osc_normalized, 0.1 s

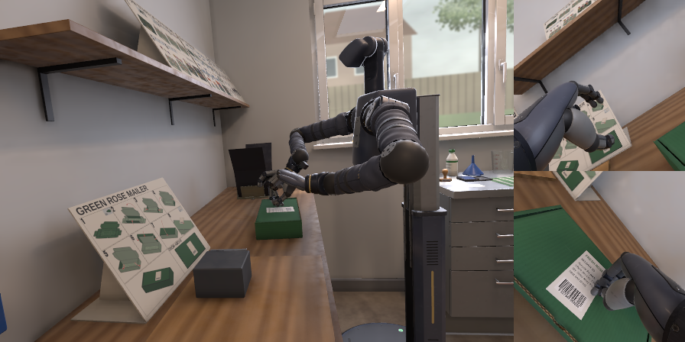R 438 -54 82, 1 0 -100, 94 33 1, 0, tips 10 52 117, 19 39 121, 0 55 127, -13 51 122, -28 53 109. L 454 209 189, 80 -14 -58, -57 10 -82, 60, tips 15 -9 124, 24 -84 126, 6 -84 125, -10 -41 66, -22 -39 59. Base. Camera 340 1214 393, 14 -98 -13, -99 -14 -8

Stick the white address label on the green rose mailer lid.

[-0.016, -0.040, -0.001, 0.000, 0.000, 0.000, 1.00, -0.006, -0.050, 0.032, 0.007, 0.028, 0.013, -0.002, 0.014, 0.009, 0.000, 0.000, 0.000, 0.000, 0.000, 0.000, 0.000, 0.000, 0.000, 0.000, 0.000, 0.000, -0.26, 0.000, 0.000, 0.000, 0.000, 0.000, 0.000, 0.000, 0.000, 0.000, 0.000, 0.000, 0.000, 0.000, 0.000, 0.000, 0.000, 0.000, 0.000]
